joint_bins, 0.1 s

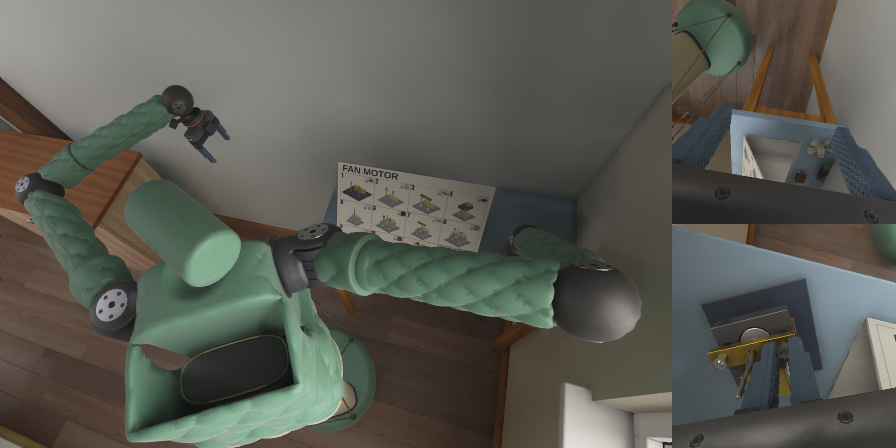R joints 53 137 -111 120 94 -36 -19, 26 -797 97, -1 0 -100, 9 100 -1, 10. L joints 92 36 -80 117 104 -90 -43, 622 8 383, -12 -17 -98, 82 -58 0, 90. Torso joints 905. Base. Camera -312 -313 1296, 49 1 -87, -24 -96 -15

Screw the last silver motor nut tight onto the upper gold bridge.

126 127 128 128 129 130 169 16 128 128 128 128 128 128 128 208 128 128 128 128
